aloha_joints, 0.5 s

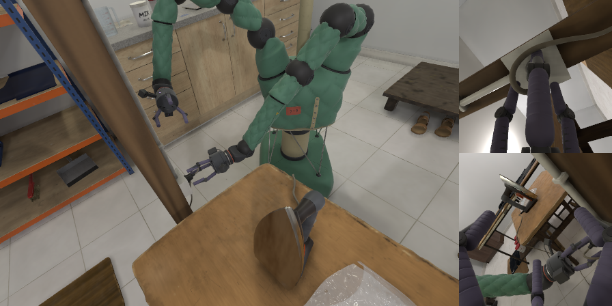R joints 67 20 20 99 80 81 39, 431 -495 819, 89 46 -7, 42 -86 -29, 102. L joints -40 87 50 20 -18 -48 -96, 519 -459 601, 55 -83 -5, 0 6 -100, 52. Torso joints 28. Camera 1012 -160 1227, -69 -18 -70, -12 98 -14
[-0.701, 1.518, 0.865, 0.344, -0.316, -0.838, -1.674, 0.51, 1.169, 0.357, 0.354, 1.730, 1.404, 1.417, 0.678, 1.00, 0.028]

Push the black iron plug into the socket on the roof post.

[-0.688, 1.293, 1.030, 0.510, -0.300, -0.871, -1.687, 0.51, 1.169, 0.355, 0.354, 1.731, 1.404, 1.417, 0.680, 1.00, 0.027]
